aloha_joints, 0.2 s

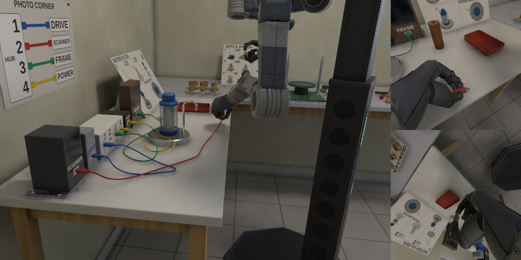R joints -6 83 106 111 -51 -113 41, 430 -342 281, 81 56 -16, -14 -8 -99, 6, tips 17 31 107, 18 62 107, 6 44 74, -10 40 66, -22 39 60. L joints -62 -11 8 94 -33 -48 96, 364 -54 43, 15 -51 -85, -96 -28 0, 6, tips 15 -35 125, 25 -54 126, 7 -57 125, -10 -42 56, -22 -41 51. Torso joints 664. Base. Camera -255 1084 433, 52 -78 -33, -83 -56 2
[-1.081, -0.188, 0.141, 1.649, -0.577, -0.831, 1.679, 0.06, 0.015, -0.035, 0.125, 0.025, -0.054, 0.126, 0.007, -0.057, 0.125, -0.010, -0.042, 0.056, -0.022, -0.041, 0.051, -0.103, 1.457, 1.844, 1.946, -0.889, -1.968, 0.714, 0.07, 0.017, 0.031, 0.107, 0.018, 0.062, 0.107, 0.006, 0.044, 0.074, -0.010, 0.040, 0.066, -0.022, 0.039, 0.060, 0.664, 0.000, 0.000, 0.000]

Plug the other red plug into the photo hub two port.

[-1.078, -0.189, 0.141, 1.685, -0.558, -0.859, 1.650, 0.00, 0.016, -0.045, 0.122, 0.023, -0.048, 0.124, 0.007, -0.054, 0.124, -0.011, -0.042, 0.056, -0.021, -0.041, 0.051, -0.103, 1.457, 1.844, 1.946, -0.889, -1.967, 0.715, 0.07, 0.018, 0.031, 0.107, 0.018, 0.062, 0.107, 0.007, 0.044, 0.074, -0.010, 0.040, 0.066, -0.021, 0.040, 0.059, 0.664, 0.000, 0.000, 0.000]
